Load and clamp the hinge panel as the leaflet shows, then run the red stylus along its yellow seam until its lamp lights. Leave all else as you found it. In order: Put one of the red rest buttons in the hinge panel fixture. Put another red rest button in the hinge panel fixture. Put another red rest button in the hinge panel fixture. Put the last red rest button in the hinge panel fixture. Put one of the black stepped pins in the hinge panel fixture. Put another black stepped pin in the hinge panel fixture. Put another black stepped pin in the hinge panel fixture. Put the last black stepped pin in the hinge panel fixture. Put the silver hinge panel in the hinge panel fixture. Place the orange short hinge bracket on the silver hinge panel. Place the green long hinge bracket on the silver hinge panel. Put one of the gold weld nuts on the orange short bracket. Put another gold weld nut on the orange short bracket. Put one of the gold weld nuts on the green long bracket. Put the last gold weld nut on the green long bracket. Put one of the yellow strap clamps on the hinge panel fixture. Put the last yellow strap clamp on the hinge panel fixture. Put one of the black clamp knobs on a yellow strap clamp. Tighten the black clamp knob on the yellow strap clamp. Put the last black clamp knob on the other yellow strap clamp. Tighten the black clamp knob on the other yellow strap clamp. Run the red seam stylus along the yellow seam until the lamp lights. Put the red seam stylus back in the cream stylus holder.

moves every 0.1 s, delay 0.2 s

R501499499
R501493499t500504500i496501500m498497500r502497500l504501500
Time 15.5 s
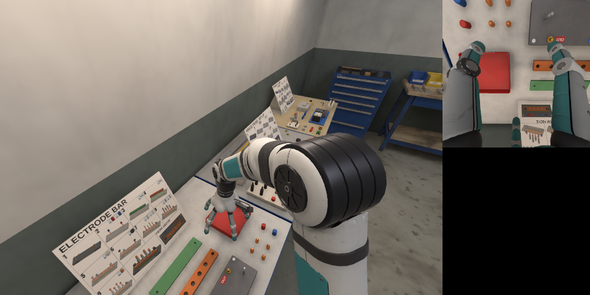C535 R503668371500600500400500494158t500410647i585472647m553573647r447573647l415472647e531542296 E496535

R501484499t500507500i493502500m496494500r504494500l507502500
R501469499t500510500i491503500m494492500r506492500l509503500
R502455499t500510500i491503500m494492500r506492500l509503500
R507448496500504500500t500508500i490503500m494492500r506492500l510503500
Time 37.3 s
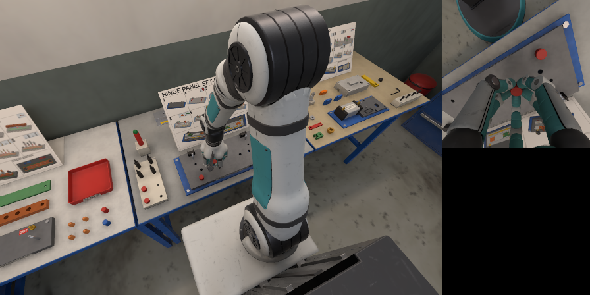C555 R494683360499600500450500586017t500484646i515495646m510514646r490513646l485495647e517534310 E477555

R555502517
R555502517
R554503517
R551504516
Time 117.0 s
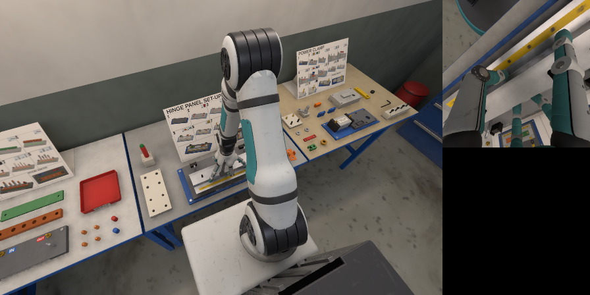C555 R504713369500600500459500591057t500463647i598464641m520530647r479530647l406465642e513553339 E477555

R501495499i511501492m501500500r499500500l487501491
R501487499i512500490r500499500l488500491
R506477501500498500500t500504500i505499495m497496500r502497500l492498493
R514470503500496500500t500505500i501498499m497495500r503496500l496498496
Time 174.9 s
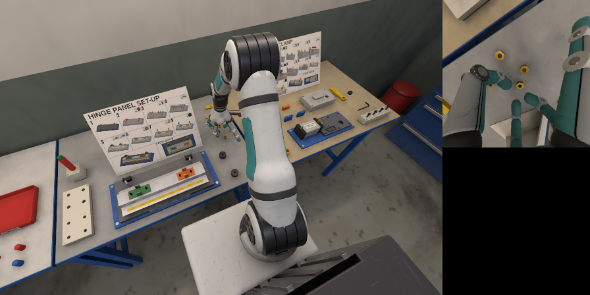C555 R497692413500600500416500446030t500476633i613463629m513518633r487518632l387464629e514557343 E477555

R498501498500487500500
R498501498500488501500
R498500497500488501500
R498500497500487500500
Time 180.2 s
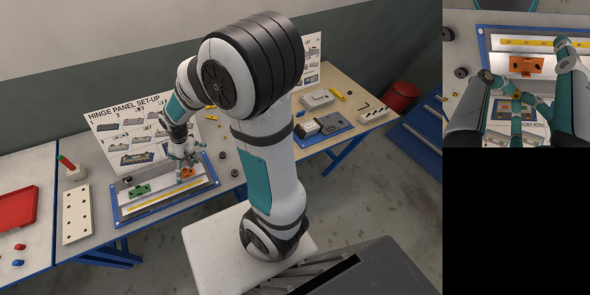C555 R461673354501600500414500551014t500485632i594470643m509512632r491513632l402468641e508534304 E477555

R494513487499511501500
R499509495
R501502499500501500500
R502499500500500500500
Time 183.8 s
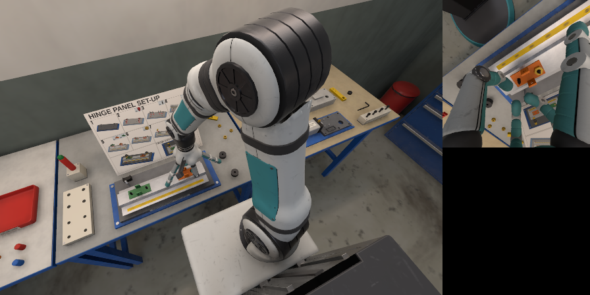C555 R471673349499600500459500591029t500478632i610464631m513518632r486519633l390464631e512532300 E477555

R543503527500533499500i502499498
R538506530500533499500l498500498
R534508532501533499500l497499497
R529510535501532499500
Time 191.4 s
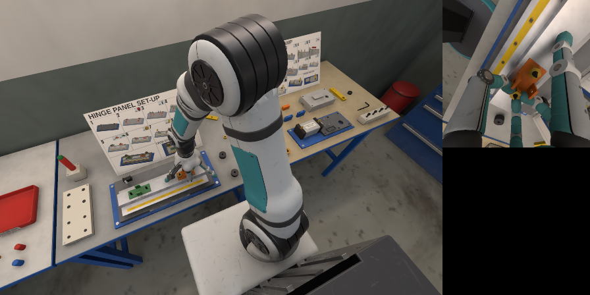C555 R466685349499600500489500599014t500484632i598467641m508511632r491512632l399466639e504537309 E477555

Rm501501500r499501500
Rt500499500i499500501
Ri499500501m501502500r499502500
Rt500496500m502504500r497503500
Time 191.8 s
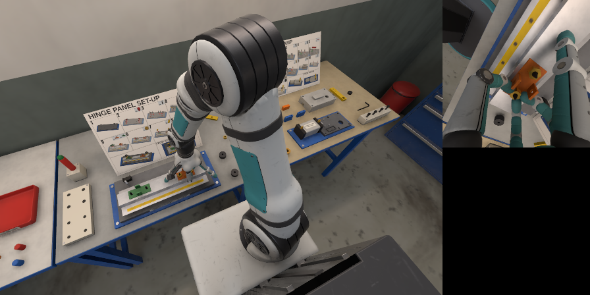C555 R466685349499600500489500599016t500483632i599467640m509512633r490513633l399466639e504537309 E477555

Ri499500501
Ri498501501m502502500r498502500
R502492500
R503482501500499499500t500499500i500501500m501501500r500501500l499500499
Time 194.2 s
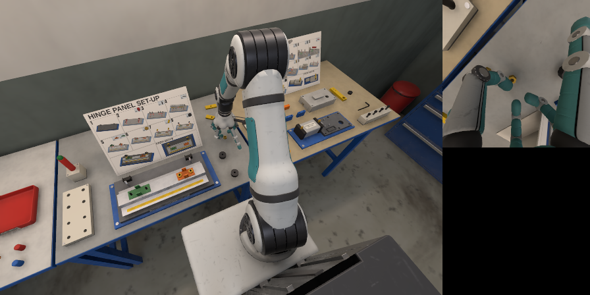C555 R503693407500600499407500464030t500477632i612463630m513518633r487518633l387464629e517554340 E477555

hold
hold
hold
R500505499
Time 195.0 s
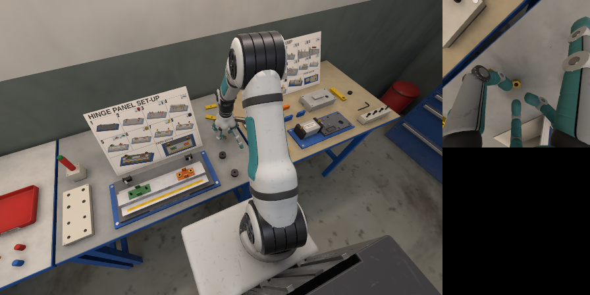C555 R503697408500600500408500460030t500477632i612463629m513518633r487518633l387464629e517556343 E477555

R500511499r503496500
R500505500t500504501m497496500r503496500
Rt500504501m497496500r503496500
Rt500505500m497496500r503496500
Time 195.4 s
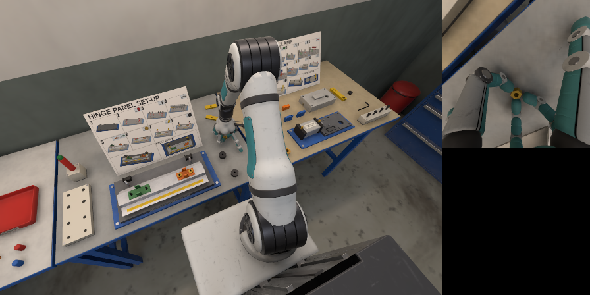C555 R503704408500600500408500460021t500481632i612463629m511515633r489515633l387464629e516560347 E477555

Rt500505500m497496500r503496500
Rt500501499m499499499r501499499
Rt500503497i496501503m498498497r502497497l504501504
Ri494502505m498497496l506502505
Ri494502505l506502505
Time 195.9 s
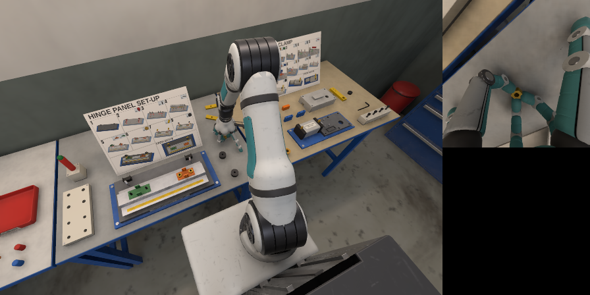C555 R503704408500600500408500460015t500484634i612463629m509512634r491512634l387464629e516561347 E477555

R501499499i494502505m498498498l506502505
R501495499i494502505l506502505
R500490498
R498481497500501500500i494502504m499498499l506502505
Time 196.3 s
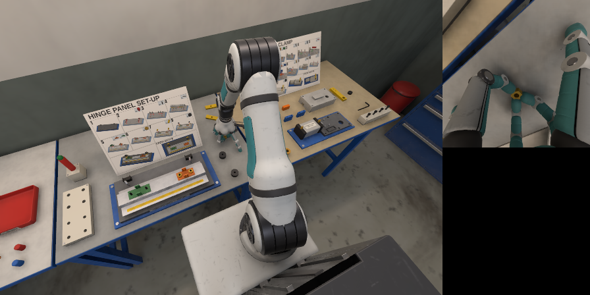C555 R503704408500600500408500460014t500484633i607465634m509512632r491512633l392465633e516561347 E477555

R495473494500504500500i494502504l505501503
R487468486500510500500
R477466476500516500500i495502503l501500500
R470468470500520500500l503501502
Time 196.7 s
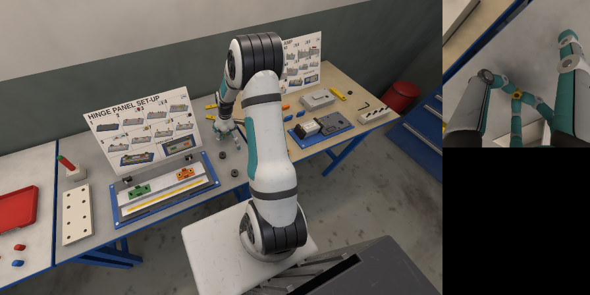C555 R502697407500600500407500463014t500484633i600467640m509512632r491512633l399467639e516556343 E477555

R467471467500522500500l504502502
R466475466500523500500i498501501
R466477465500523501500
R466479464499523501500l502500501
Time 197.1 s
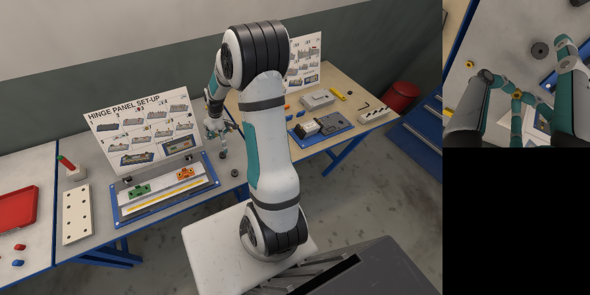C555 R491684395500600501401501490014t500484633i595469642m509512632r491512633l403468641e513546330 E477555

R465480464499524501500
R464483463499525500500
R463486463499525500500
R463492463500525501500
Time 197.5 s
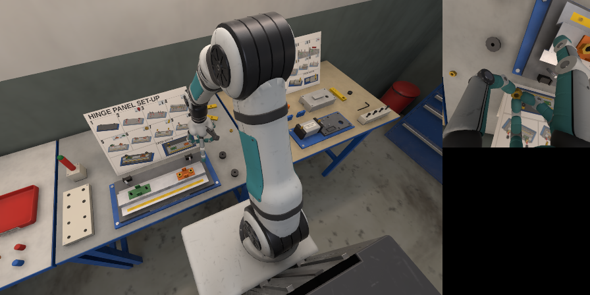C555 R475675380500600501403500524014t500484633i594470643m509512632r491512633l406469643e510539317 E477555

R463496462500526501500
R462498461499526501500
R462498462499526501500
R462499462499526500500
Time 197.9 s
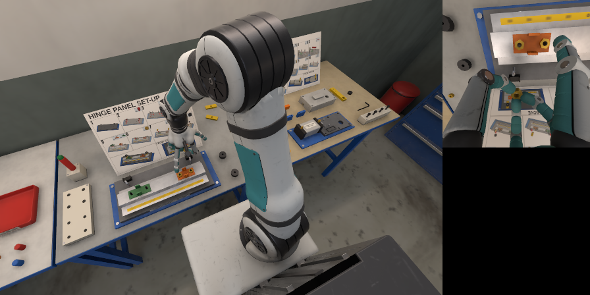C555 R459671364500600501419500559014t500484633i594470643m509512632r491512633l407469643e506536309 E477555

R462499462500526500500
R462500462500526501500
R463501462500526501500
R464507464499525501500
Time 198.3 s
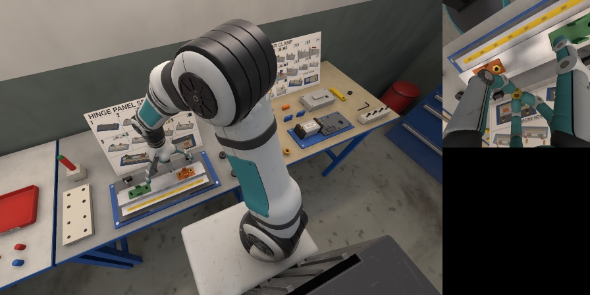C555 R443671348501600501447500585014t500484633i594470643m509512632r491512633l407469643e500537303 E477555

R468514467499522501500
R478518477500516501500
R489516488500509501500
R497509496
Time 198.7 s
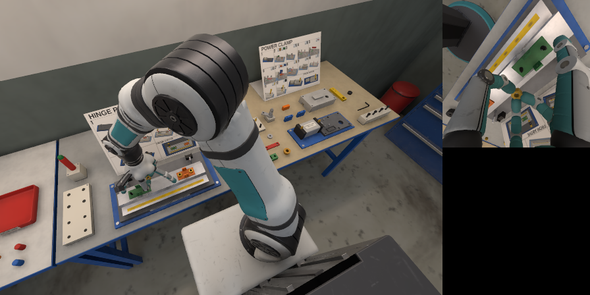C555 R427674333501600500481500598014t500484633i594470643m509512632r491512633l407469643e492539300 E477555

R500502499
hold
hold
R502503500
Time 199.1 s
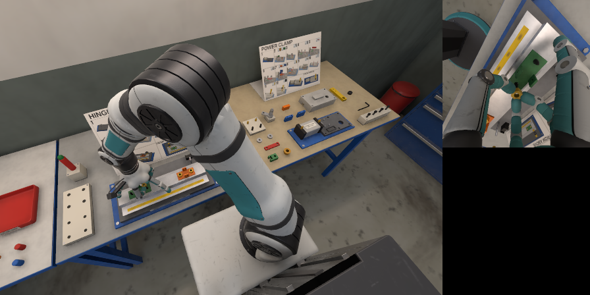C555 R424679329500600500489500599014t500484633i594470643m509512632r491512633l407469643e488542300 E477555

R503507500
R502510499
R501510499500500501500
R501509500
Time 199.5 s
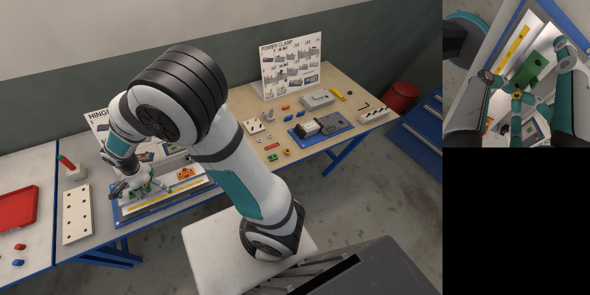C555 R424681329500600500489500599014t500484633i594470643m509512632r491512633l407469643e487542301 E477555

R502508500
R502505499
R502502499
hold
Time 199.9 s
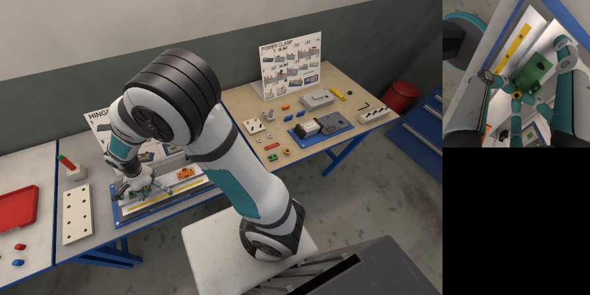C555 R424685329499600500489500599014t500484633i595469642m509512632r491512633l407469643e485544302 E477555

hold
R501502499t500502499m499499499r501499499
Rt500501500i501500500m500499500r500499500
Rt500499500i500501500m500501500r500501500
Ri499500500m501501500r499501500
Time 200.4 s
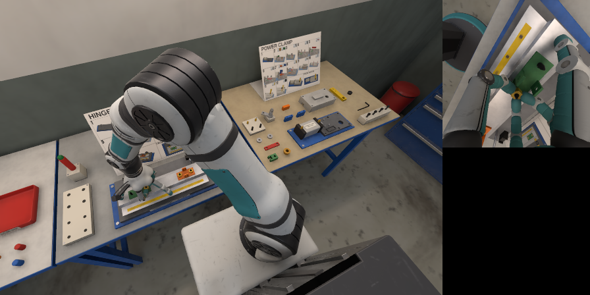C555 R424685329498600500489500599015t500484633i595469642m509512632r491512633l407469643e484544302 E477555

Rt500499499i499500501
Rt500498500i499500501m501501500r499501500
Rt500495500m502503500r498503500
Rt500496500
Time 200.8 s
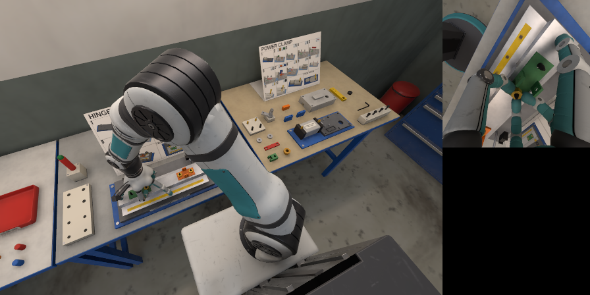C555 R424685329498600500489500599017t500483633i596469641m510514633r490513633l407469643e484544302 E477555

Rt500498500
R502494499i498501501
R503484499500501498500i497501501
R510476499500504498500t500498500i507498495m502502500r498503500l491497494
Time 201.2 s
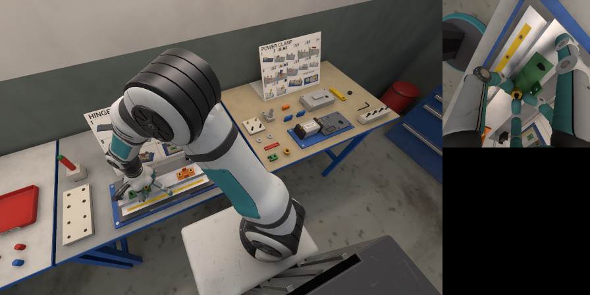C555 R424685329498600500489500599024t500479633i597469641m512516633r489516633l407469643e484544302 E477555

R520472500501508499500i512496492l486496491
R534479507501511500500i512496492l485495490
R545489516500513500500i509497493l489497492
R549495524499513499500i507497494l494498495
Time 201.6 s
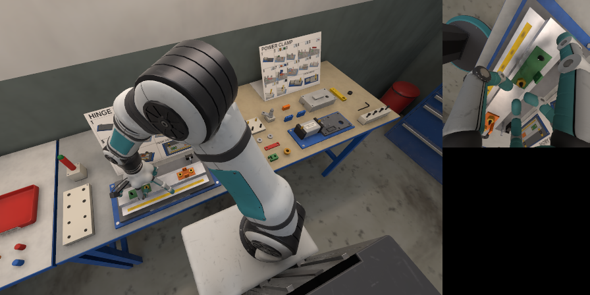C555 R428677329500600500495500600028t500477633i601468638m513518633r487518633l400467639e492539299 E477555

R548497529500512499500i506498495l497499497
R546497532500511500500
R545497534500510500500l497499497
R544497535501509499500
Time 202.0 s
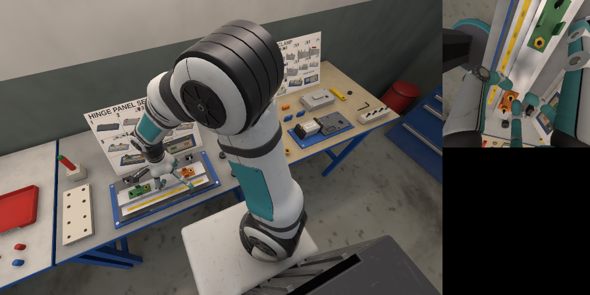C555 R447674339500600500514501599030t500477633i611464631m514518633r487519633l389464631e503535300 E477555

R543498536501508499500
R542497537501508499500
R541497539500509499500
R540497539500509499500
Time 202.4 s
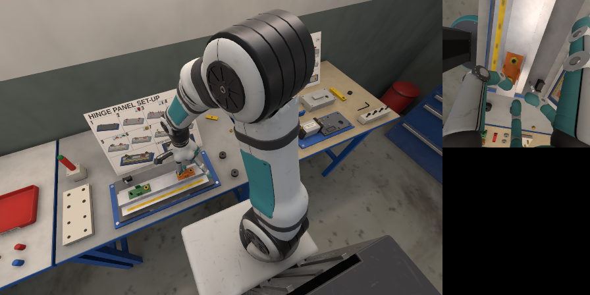C555 R466673354499600500527501596030t500477633i613464629m514518633r487519633l389464631e510533303 E477555

R539498540501508499500
R539497541501508500500
R538497542501508500500
R537497543501509499500
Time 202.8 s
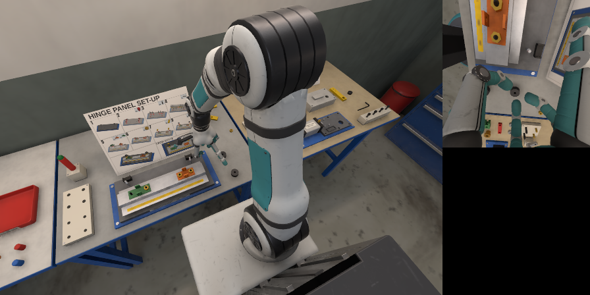C555 R482672370499600499539501592030t500477633i613464629m514518633r487519633l388464630e515534309 E477555

R536499543500509499500
R534505543500509499500
R531512542501509499500
R526522540501509500500
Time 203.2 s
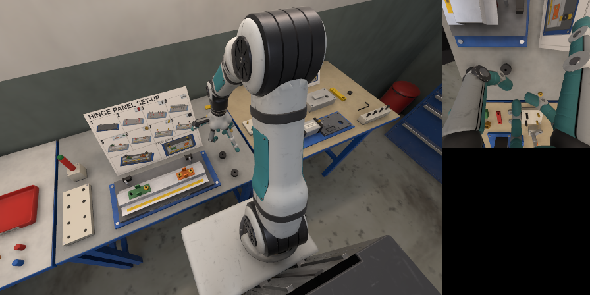C555 R498671389499600499551501586030t500477633i613464629m514518633r487519633l388464630e519538319 E477555

R522531537501510500500
R517537536501511499500
R513537535501511499500
R507530529501510500500
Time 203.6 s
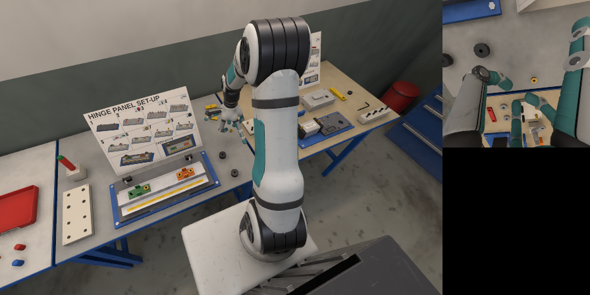C555 R509680406499600499563501578030t500477633i613464629m514518633r487519633l388464630e521547334 E477555

R501520520501508500500
R498510510
R498503502501501500500
hold
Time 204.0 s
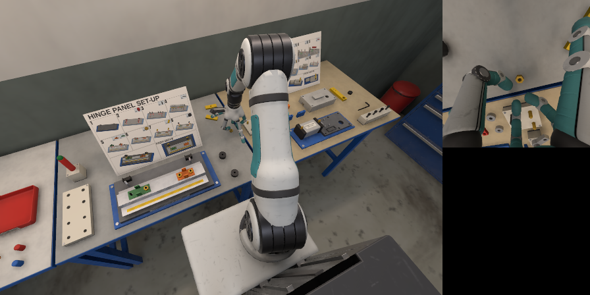C555 R512693418500600499573501568030t500477633i613464629m514518633r487519633l388464630e522559346 E477555

hold
hold
hold
hold
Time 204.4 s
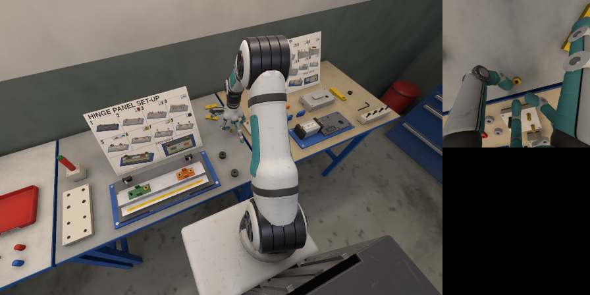C555 R512694419500600500574500567030t500477633i613464629m514518633r487519633l388464630e521560347 E477555

hold
R500499500
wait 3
R500505499
R500511499
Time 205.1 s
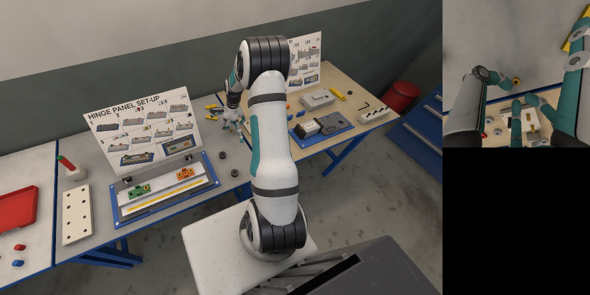C555 R512694420500600500574500567030t500477633i613464629m514518633r487519633l388464630e521560347 E477555

R500518499500501500500
R501521499t500502500m498499500r501498500l499500499
R501518499t500505500m497496500r503495500
R501511499t500505500m497496500
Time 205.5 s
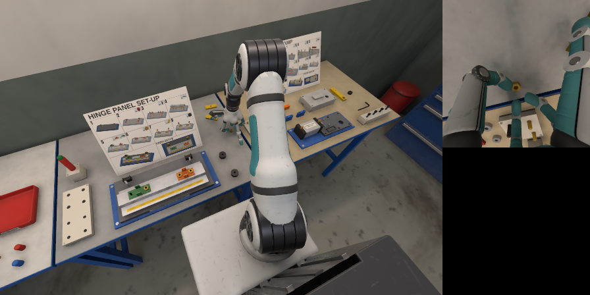C555 R512700420500600500575500567030t500477633i613464629m514518633r487519633l388464630e521562349 E477555

R500504499t500505500m497496500r503495500
Rt500505500m497496500r504495500
Rt500505500m497496500r503496500
Rt500500499m497496500r501500500
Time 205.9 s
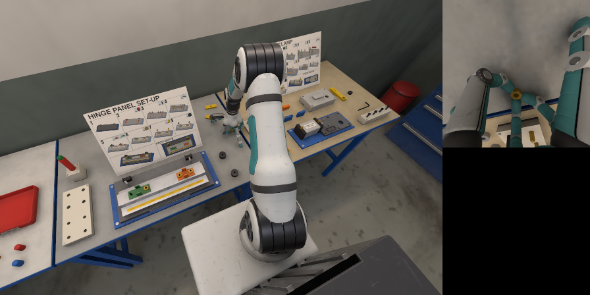C555 R512704419500600500575500567018t500483633i613464629m510514633r490513633l390464631e521566352 E477555

Rt500502498i499500501m499499498r501498498
Rt500504497i494501505m498498497r503497497l501500501
Ri494502505r502497497l504501503
Rt500503498i494502505m499499499r501498498l504501503
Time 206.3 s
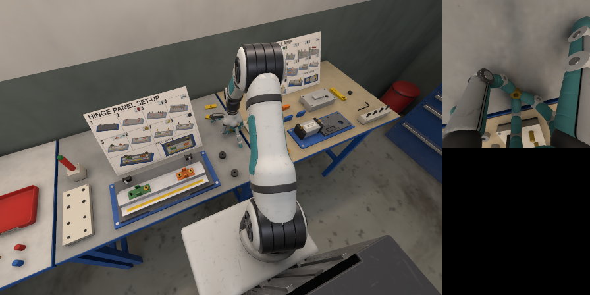C555 R512704420500600500575500567015t500484633i612464629m509512633r491512633l390464631e521566352 E477555

Ri494502505l503501503
R501495499i494502505l505502504
R501490499i494502505m499498498l506502504
R501482497500498500500l504501503
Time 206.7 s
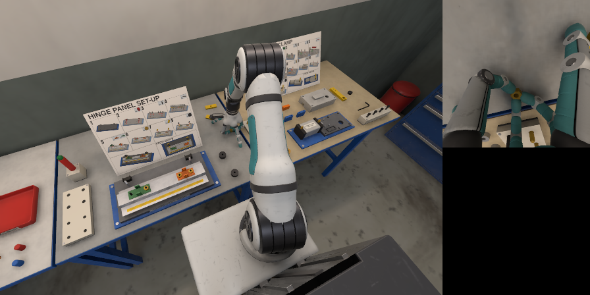C555 R512704419500600500575500567015t500484633i607465635m509513633r491512633l393465634e521566352 E477555

R501474493500496500500l504501502
R498466483500490500500l504501503
R494461473500484500500t500503498
R487461467500483500500l503501502
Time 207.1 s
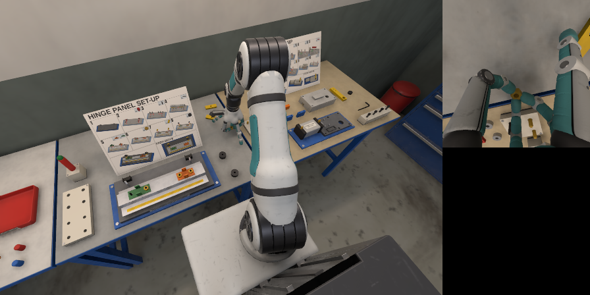C555 R512695417500600500572500570015t500484633i601467639m509513632r491512632l399467639e521561348 E477555

R481464465500484500500m499497499r502497499
R475468464499484500500i499500500
R472472464499485500500i499500501r502497498l502501501
R468480462499486500500i498501501l503501501
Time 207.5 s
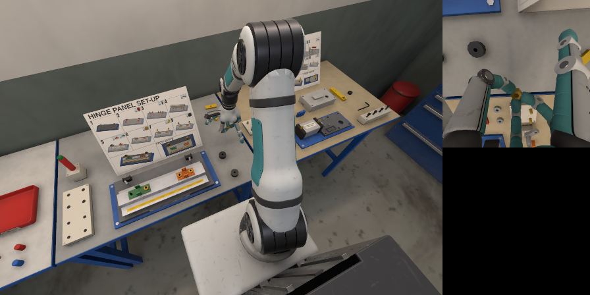C555 R505680404500600501552499585015t500485633i601467639m509512632r491512633l403468641e520547334 E477555

R465489461499486500500
R463495461499486500500i501500499l502501501
R462497462500487500500
R462498463500487501500
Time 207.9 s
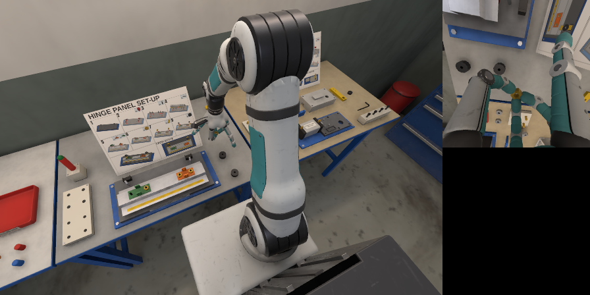C555 R491673388500600500533500595014t500484633i596469642m509512633r491512633l406469642e516539321 E477555

R462498463499487501500
R461497464499488501500
R461497464499488501500
R460497464500488501500
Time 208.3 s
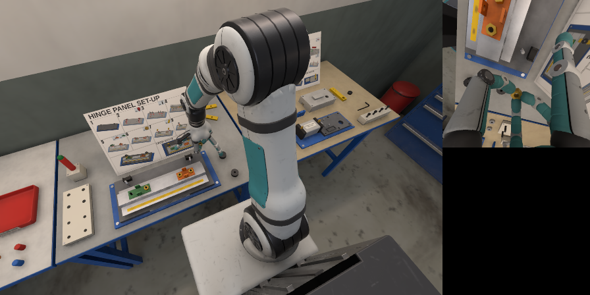C555 R474672372500600500514500599014t500484633i598468641m509512633r491512633l407470643e512536312 E477555

R460498464500488500500
R460498465499488500500
R460498466499488501500
R460498467499487501500
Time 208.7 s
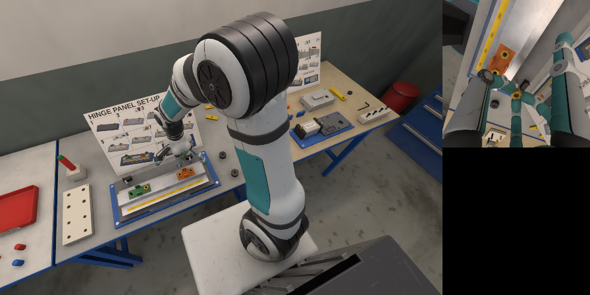C555 R457671357501600501496499600014t500484633i598468641m509512633r491512633l407470643e507535306 E477555

R459498467499487501500
R458500467500486501500
R458502467500486501500
R458503468499485501500
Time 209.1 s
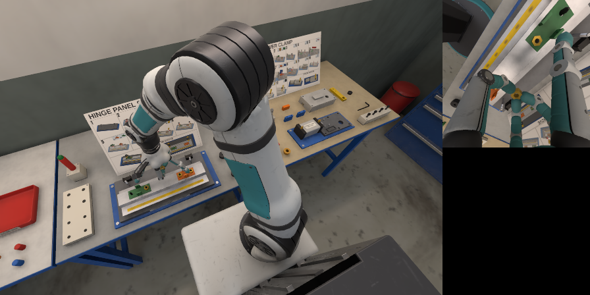C555 R439671342501600500477500597014t500484633i598468641m509512633r491512633l407470643e500536302 E477555

R458504469499483501500
R459507472499480501500
R463510476500478500500
R474513484500482501500r500497498
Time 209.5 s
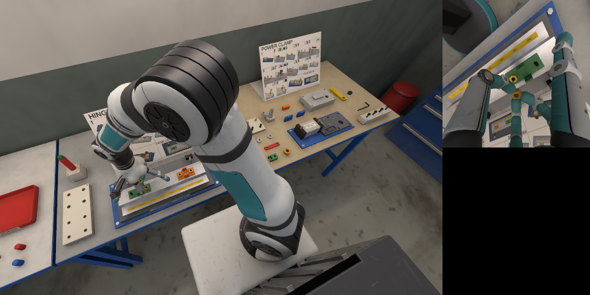C555 R420673329500600500454500589014t500484633i598468641m509512633r491512633l407470643e490540299 E477555

R487513492500488501500
R496508498499494501500
hold
hold
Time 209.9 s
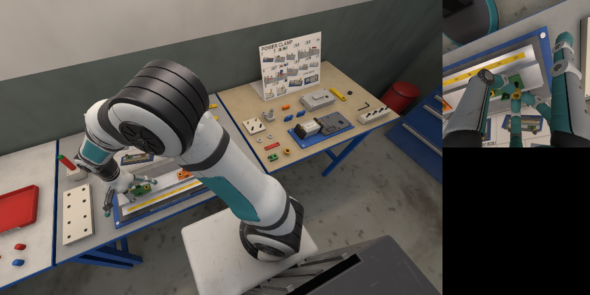C555 R411678323501600500435500576014t500484633i598468641m509512633r491512633l407470643e481545298 E477555

hold
hold
R502499500
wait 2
R502498500
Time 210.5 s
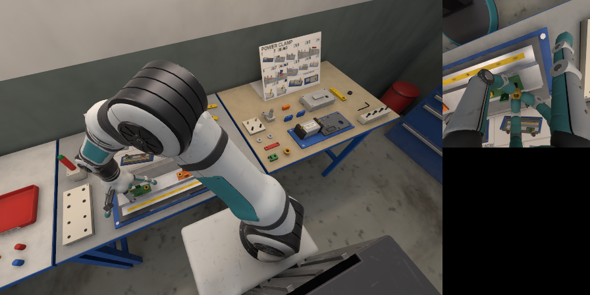C555 R410679323500600499434500575014t500484633i598468641m509512633r491512632l407470643e480546298 E477555

hold
hold
R502503499501500500500
R502508499
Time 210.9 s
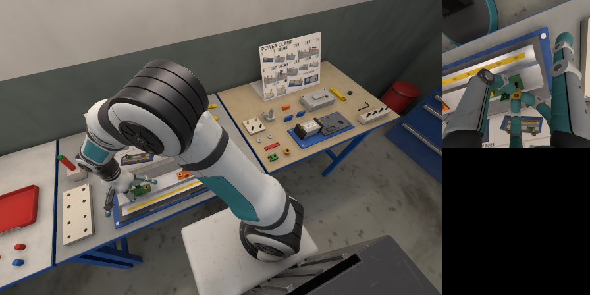C555 R411679323500600499434500575014t500484633i598468641m509512633r491512632l407470643e481546298 E477555

R501510499
R501509500
R501509500
R501509500
